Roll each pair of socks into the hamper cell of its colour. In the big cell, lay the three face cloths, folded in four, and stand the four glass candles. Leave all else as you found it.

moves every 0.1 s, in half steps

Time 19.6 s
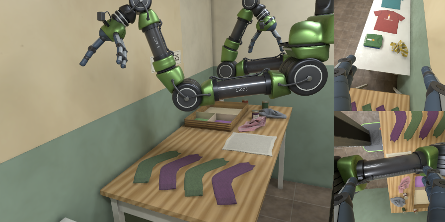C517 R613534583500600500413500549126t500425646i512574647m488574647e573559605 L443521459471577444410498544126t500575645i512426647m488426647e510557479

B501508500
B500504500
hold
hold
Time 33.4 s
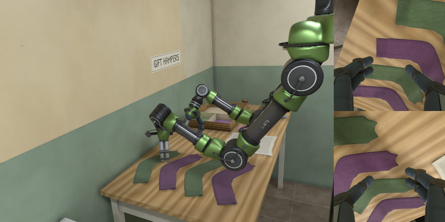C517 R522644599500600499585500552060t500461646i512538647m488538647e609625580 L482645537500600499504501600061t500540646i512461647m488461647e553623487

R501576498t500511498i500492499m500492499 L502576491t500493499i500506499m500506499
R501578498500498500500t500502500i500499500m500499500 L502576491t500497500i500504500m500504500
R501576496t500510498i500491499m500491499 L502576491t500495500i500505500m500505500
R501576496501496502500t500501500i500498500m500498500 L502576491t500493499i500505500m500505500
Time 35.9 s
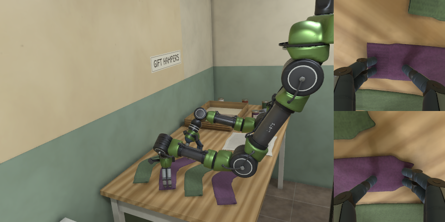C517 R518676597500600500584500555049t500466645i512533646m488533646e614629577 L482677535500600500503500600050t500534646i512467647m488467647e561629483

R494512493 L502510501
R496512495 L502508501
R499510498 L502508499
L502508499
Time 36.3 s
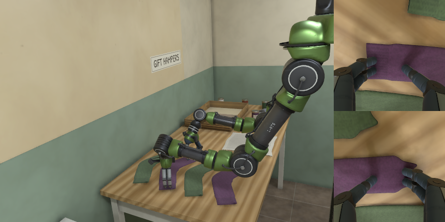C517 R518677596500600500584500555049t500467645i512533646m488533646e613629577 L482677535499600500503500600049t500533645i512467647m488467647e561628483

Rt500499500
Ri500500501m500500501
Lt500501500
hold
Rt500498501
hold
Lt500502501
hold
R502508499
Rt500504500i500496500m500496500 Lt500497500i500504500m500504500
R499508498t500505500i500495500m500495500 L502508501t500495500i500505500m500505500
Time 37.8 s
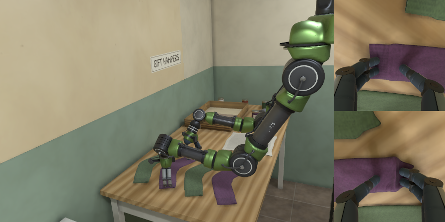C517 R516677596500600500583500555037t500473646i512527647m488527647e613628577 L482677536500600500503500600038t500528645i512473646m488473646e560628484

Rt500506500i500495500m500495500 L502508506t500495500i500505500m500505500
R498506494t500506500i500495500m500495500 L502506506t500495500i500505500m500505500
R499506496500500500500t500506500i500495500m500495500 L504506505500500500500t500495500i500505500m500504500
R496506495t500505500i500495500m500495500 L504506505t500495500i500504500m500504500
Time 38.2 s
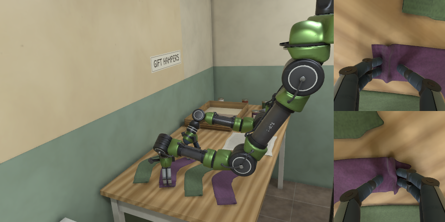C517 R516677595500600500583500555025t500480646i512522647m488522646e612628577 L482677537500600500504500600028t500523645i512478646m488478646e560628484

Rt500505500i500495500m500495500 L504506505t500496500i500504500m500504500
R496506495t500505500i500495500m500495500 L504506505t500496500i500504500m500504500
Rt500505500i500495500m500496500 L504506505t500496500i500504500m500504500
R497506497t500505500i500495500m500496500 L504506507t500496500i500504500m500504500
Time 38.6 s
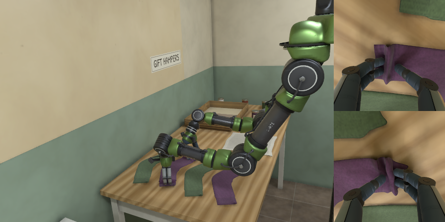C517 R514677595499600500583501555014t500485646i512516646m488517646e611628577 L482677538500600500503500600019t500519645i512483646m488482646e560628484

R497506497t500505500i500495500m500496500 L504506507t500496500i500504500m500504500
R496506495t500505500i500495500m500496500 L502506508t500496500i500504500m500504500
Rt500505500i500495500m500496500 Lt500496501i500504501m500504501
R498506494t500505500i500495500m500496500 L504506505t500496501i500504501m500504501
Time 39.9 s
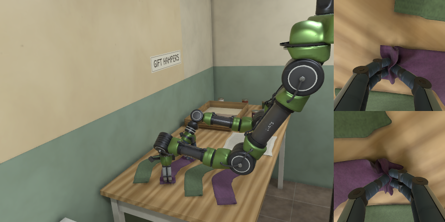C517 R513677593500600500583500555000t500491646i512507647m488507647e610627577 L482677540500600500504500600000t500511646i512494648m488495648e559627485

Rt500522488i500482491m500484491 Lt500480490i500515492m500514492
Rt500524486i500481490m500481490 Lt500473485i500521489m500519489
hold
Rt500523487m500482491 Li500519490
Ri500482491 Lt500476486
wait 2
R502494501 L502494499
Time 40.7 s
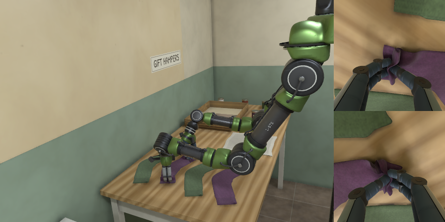C517 R513677593500600500583501555000t500493645i512505646m488507646e610627576 L482677540500600500504500600000t500509645i512496646m488495646e559627485

R501480502 L500480500
R499460502 L497460503
R497440503 L495442504
R495430504 L495430504
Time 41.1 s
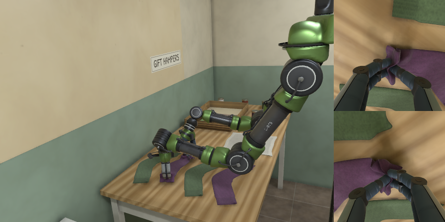C517 R512671594500600500583500555000t500493645i512505646m488506646e609626577 L481671541500600500504500600000t500509645i512496646m488495647e559627486

R495426504 L497426503
R497424503 L497424503
R499424502 L498424501
R500424500 L500424500
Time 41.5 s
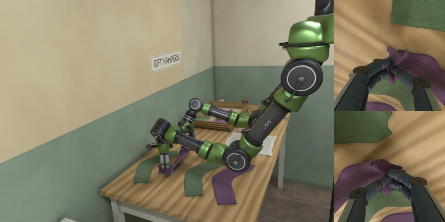C517 R511659594500600500583500555000t500493645i512505646m488506646e607625578 L481659541500600500504500600000t500509645i512496646m488495647e556625487

R506426498 L503424497
R509424495 L509426495
R512426492 L513426494
R523432487 L522432490
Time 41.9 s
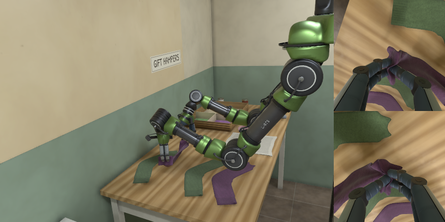C517 R512648594500600500583500555000t500493645i512505646m488506646e605623578 L482648541500600500504500600000t500509645i512496646m488495647e554624488

R534442482 L534440482
R547458476 L547456474
R558472469 L558472469
R564484468 L563486466
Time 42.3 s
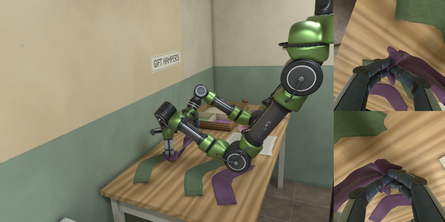C517 R520641590499600500583501555000t500493645i512505646m488506646e607625577 L489641537500600500504500600000t500509645i512496646m488495647e556625487

R567494465 L567494465
R567498465 L567498465
R567502465 L567500465
R567502465 L567502465
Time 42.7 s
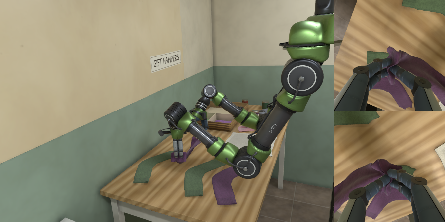C517 R530641584500600500583501555000t500493645i512505646m488506646e615630574 L499641531500600500504500600000t500509645i512496646m488495647e564630483

R569502464 L567502465
R569502464 L567502465
R569504464 L567502465
R567504465 L569502464
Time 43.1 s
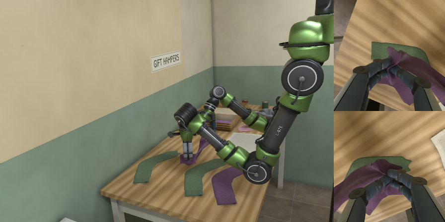C517 R540641578499600500583501555000t500493645i512505646m488506646e623634570 L509641525500600500504500600000t500509645i512496646m488495647e572634479

R567504465 L567504465
R567502465 L567504465
R566502467 L565504465
R558502471 L558502469
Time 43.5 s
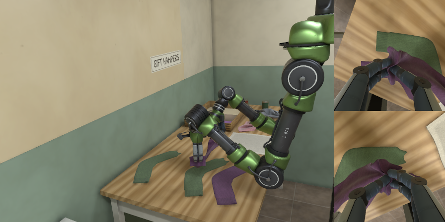C517 R551642573500600500583500555000t500493645i512505646m488506646e633637567 L520642520500600500504500600000t500509645i512496646m488495647e581637474

R545502477 L545500475
R529502484 L529500484
R514500492
hold
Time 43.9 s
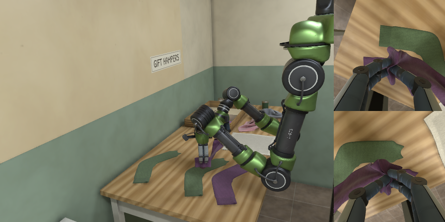C517 R555642570500600500583500555000t500493645i512505646m488506646e638638565 L524642517500600500504500600000t500509645i512496646m488495647e586638472

hold
hold
hold
R504506499 L502506499
R504514499 L500514500
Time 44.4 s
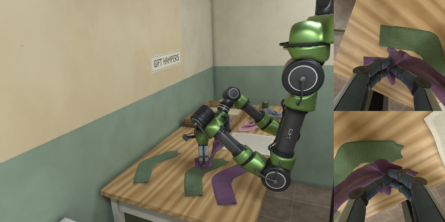C517 R555642570500600500583500555000t500493645i512505646m488506646e638638565 L524642517500600500504500600000t500509645i512496646m488495647e587638472

R504526499 L501526502
R504536499 L499534502
R508540498 L502540501
R513542494 L508542498
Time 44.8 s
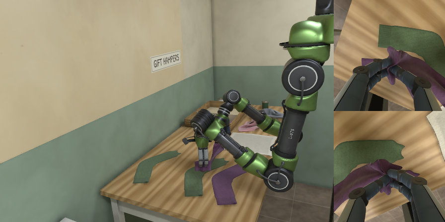C517 R556647570500600500583500555000t500493645i512505646m488506646e641639565 L524647517500600500504500600000t500509645i512496646m488495647e589639471

R520538490 L516538491
R525532487 L525534487
R531528485 L529528484
R534526482 L534526482
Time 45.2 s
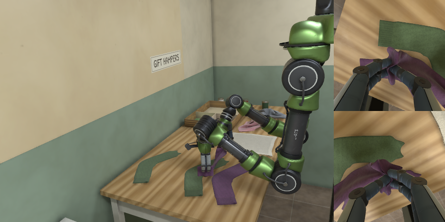C517 R559653568500600500583500555000t500493645i512505646m488506646e648639563 L527653516500600500504500600000t500509645i512496646m488495647e595639468

R536526481 L534524482
R534526482 L534526482
R534526482 L533528483
R533528483 L533528483
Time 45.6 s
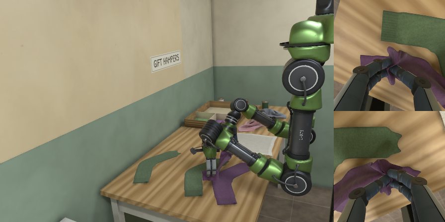C517 R564657566500600500583500555000t500493645i512505646m488506646e655640562 L532658513500600500504500600000t500509645i512496646m488495647e602640465

R531532485 L531530485
R529532486 L531532485
R529532486 L529532486
R531532483 L529532484
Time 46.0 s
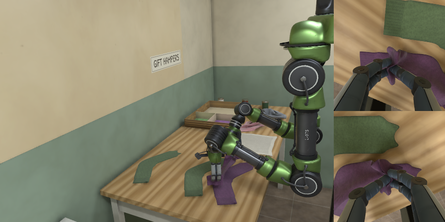C517 R569663563500600500583500555000t500493645i512505646m488506646e663639560 L536663511500600500504500600000t500509645i512496646m488495647e609639462

R531532483 L531532483
R531534485 L529532484
R529534486 L529532486
R529534486 L529534486
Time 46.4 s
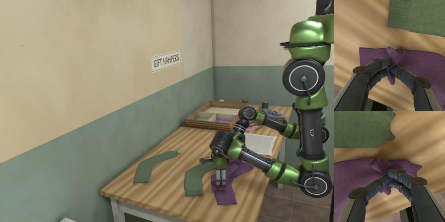C517 R573668561500600500583500555000t500493645i512505646m488506646e670639560 L541668508500600500504500600000t500509645i512496646m488495647e616638459

R527534486 L529534486
R525534487 L527534486
R520532490 L520532488
R513526494 L510526493
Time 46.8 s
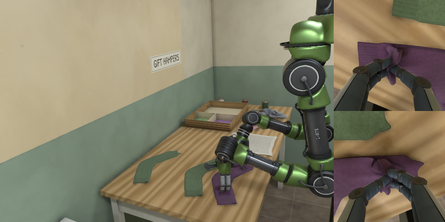C517 R577674559500600500583500555000t500493645i512505646m488506646e675637559 L545673506500600500503500600000t500509645i512496646m488495647e622637457

R505516496 L505518496
hold
hold
hold
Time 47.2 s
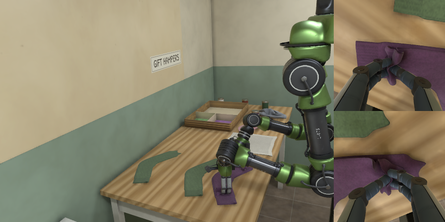C517 R578676558500600500583500555000t500493645i512505646m488506646e677637559 L545676506500600500504500600000t500509645i512496646m488495647e623637456

R502500499
hold
hold
hold
R500500500
R500502500 L500500500
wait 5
R499498502 L498500499
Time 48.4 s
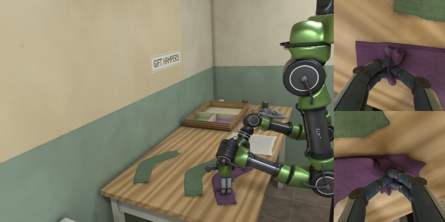C517 R578676558500600500583500555000t500493645i512505646m488506646e677637559 L545676506500600500504500600000t500509645i512496646m488495647e623637456

R495498505 L494500500
R494500508 L490500501
R496502507 L490500501
R497504505 L492504500
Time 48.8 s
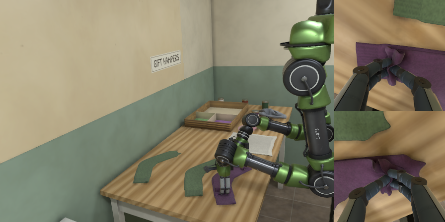C517 R577676559500600500583500555000t500493645i512505646m488506646e675637559 L544676506500600500504500600000t500509645i512496646m488495647e622637457

R499506502 L496506499
R501506502 L498506499
hold
hold
hold
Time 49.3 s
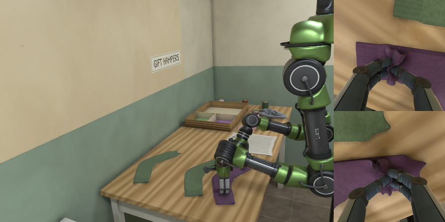C517 R577677560500600500583500555000t500493645i512505646m488506646e675637559 L543676506500600500504500600000t500509645i512496646m488495646e621637457

R502502501t500518490i500486493m500486493 L499502498t500480489i500515492m500515492
R505502503t500500497i500503498m500502498 L500502494t500498497i500497498m500498498
R507502504t500479501i500519501m500520501 L500502492t500519500i500482500m500478500
R507502504t500476502i500526501m500522501 L502502491t500524501i500476501m500472501
R507500504t500471502i500529501m500527501 L502502491t500528501i500475501m500474501
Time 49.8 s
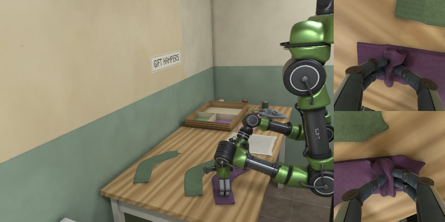C517 R577677560500600500583500555022t500479645i512518646m488519646e676637559 L543677505500600500504500600023t500522645i512483646m488480646e622637457

R509500504t500477500i500524500m500523500 L502500491t500522500i500481500m500484500
R510502506t500483499i500518499m500519499 L502500491t500516499i500486499m500489499
R510502506t500489499i500512499m500513499 L502500491i500490500
R508500506t500496500i500505500m500504500 L502500491t500504500i500498500m500498500
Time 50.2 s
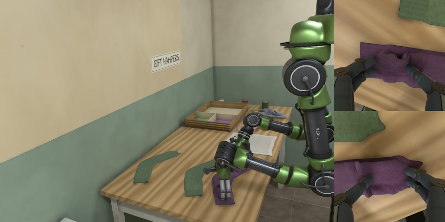C517 R579677561500600500583500555067t500457645i512541646m488542646e677637558 L543677504500600500503500600063t500543644i512463646m488464646e622637458

R507500504t500512499i500490500m500489500 L499500490t500491500i500508500m500507500
R507500504t500524496i500480498m500479498 L499500490t500480498i500516498m500515498
R509500504t500529494i500477497m500476497 L501500489t500472495i500521496m500520496
R509500504t500521495i500482497m500482497 L502500491m500516497
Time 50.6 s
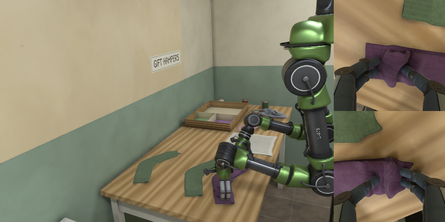C517 R580677562500600500583500555031t500477642i512525644m488525644e678637558 L543677502500600500504500600033t500526643i512476645m488476644e623637458

R509500504t500510499i500490499m500490499 L502500491t500490499i500509499m500509499
R507500504t500501502i500496501m500496501 L502500491t500499502i500504501m500504501
R507500504t500497503i500499502m500499502 L502498491t500503503i500501502m500500502
R508498506t500497503m500500502 L499498490t500503502i500500502
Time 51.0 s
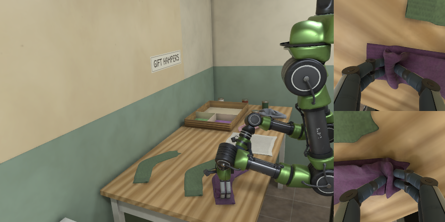C517 R581677562500600500583500555015t500484642i512516644m488516644e679636557 L543677501500600500504500600017t500518643i512485644m488484644e623637458

R507498504t500497502i500501501m500501501 L500500492t500502502
R507500504t500498502i500501501m500501501 L500500494t500502501i500499501m500500501
R504500501t500498501 Lm500499501
Ri500501501m500501501 L501500498t500501501
